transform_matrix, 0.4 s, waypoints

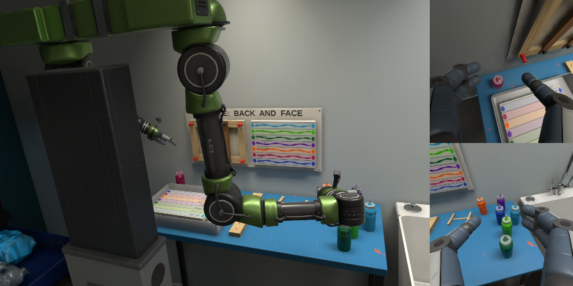R 402 -531 270, 95 -17 -26, -17 -98 0, 64, tips 0 -41 145, 12 40 147, -12 40 147. L 737 337 303, 69 -25 -68, -34 -94 0, 64, tips 0 41 145, 12 -40 146, -12 -40 147. Base. Camera -678 -573 805, 87 39 -30, 38 -92 -10
right matrix: 0.259 -0.173 0.950 0.402 -0.044 -0.985 -0.167 -0.531 0.965 0.002 -0.262 0.270; gripper: 0.064; thumb: 0.000 -0.041 0.145; index: 0.012 0.040 0.147; middle: -0.012 0.040 0.147
left matrix: 0.639 -0.342 0.689 0.737 -0.234 -0.940 -0.250 0.337 0.733 -0.001 -0.681 0.303; gripper: 0.064; thumb: 0.000 0.041 0.145; index: 0.012 -0.040 0.146; middle: -0.012 -0.040 0.147
base: 0.000 0.000 0.000

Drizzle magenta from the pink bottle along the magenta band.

right matrix: 0.258 -0.173 0.951 0.402 -0.044 -0.985 -0.167 -0.531 0.965 0.001 -0.262 0.164
left matrix: 0.640 -0.342 0.688 0.736 -0.234 -0.940 -0.250 0.338 0.732 -0.001 -0.681 0.197
